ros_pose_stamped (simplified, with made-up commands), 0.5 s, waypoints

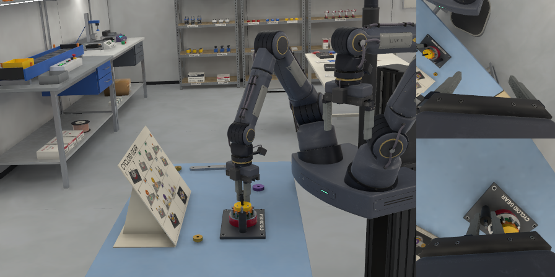R 421 -48 64, 0 0 -100, -33 94 0, 23. L 311 351 382, 0 0 -100, -31 95 0, 110. Base. Camera 1111 1427 775, -35 -89 -29, -92 38 -5
right_pose: {position: {x: 0.4211, y: -0.0477, z: 0.0642}, orientation: {x: -0.168, y: 0.986, z: 0.000, w: 0.000}}
right_gripper: {position: 0.0232}
left_pose: {position: {x: 0.3112, y: 0.3510, z: 0.3818}, orientation: {x: -0.157, y: 0.988, z: 0.001, w: 0.001}}
left_gripper: {position: 0.1100}
base: {forward: 0.0000, left: 0.0000, turn_left: 0.000}

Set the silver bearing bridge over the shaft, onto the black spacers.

right_pose: {position: {x: 0.4208, y: -0.0479, z: 0.0641}, orientation: {x: -0.168, y: 0.986, z: -0.001, w: -0.003}}
right_gripper: {position: 0.0382}
left_pose: {position: {x: 0.3111, y: 0.3506, z: 0.3820}, orientation: {x: -0.152, y: 0.988, z: 0.000, w: 0.000}}
base: {forward: 0.0003, left: 0.0003, turn_left: 0.000}
